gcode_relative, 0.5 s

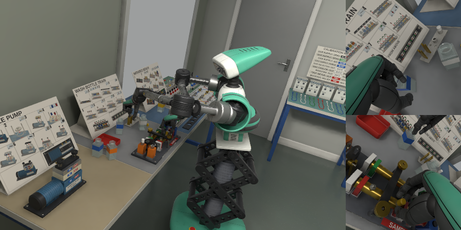R 357 77 90, -1 0 -100, 96 -28 -1, 16, tips 15 32 124, 24 62 125, 6 63 126, -10 41 63, -22 40 58. L 581 63 136, 1 0 -100, -70 71 -1, 13, tips 15 -27 124, 15 -67 125, 6 -43 74, -10 -40 66, -22 -39 59. Base. Camera 255 1543 882, 5 -91 -42, -98 -14 17

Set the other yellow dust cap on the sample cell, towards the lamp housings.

T1 G91 G1 X14.2 Y-25.9 Z47.3 A0.0 B0.0 C2.0 S16.5
T1 M100 (ring) 0.0 -1.3 2.4
T1 M100 (little) 0.6 -0.7 1.0
T2 G91 G1 X0.0 Y0.0 Z0.0 A0.0 B0.0 C0.0 S13.6
